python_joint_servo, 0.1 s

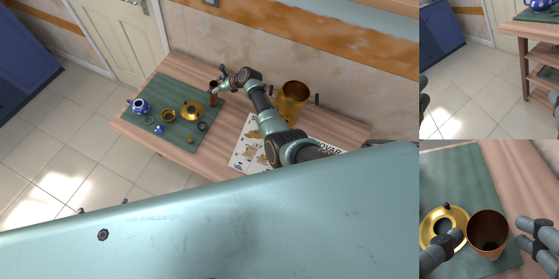R joints 26 3 57 36 -51 39, 681 -168 168, 56 41 -72, 59 -81 0, 56, tips 0 -37 145, 12 36 146, -12 36 146. L joints -50 15 92 45 26 49, 251 374 103, 88 21 -42, 8 -95 -30, 126, tips 0 75 145, 12 -74 147, -12 -74 147. Torso joints 888. Base. Camera 110 -13 867, 40 -9 -91, -22 -98 0
right.servo_j([0.458, 0.051, 0.995, 0.623, -0.888, 0.673])
right.gripper.move(0.056)
right.move_thumb(0.000, -0.037, 0.145)
right.move_index(0.012, 0.036, 0.146)
right.move_middle(-0.012, 0.036, 0.146)
left.servo_j([-0.869, 0.259, 1.604, 0.780, 0.450, 0.854])
left.gripper.move(0.126)
left.move_thumb(0.000, 0.075, 0.145)
left.move_index(0.012, -0.074, 0.147)
left.move_middle(-0.012, -0.074, 0.147)
torso.move(0.888)
base.move(0.000, 0.000, 0.000)

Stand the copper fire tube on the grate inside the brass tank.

right.servo_j([0.458, 0.051, 0.994, 0.623, -0.887, 0.673])
right.gripper.move(0.054)
right.move_thumb(0.000, -0.035, 0.145)
right.move_index(0.012, 0.034, 0.146)
right.move_middle(-0.012, 0.034, 0.146)
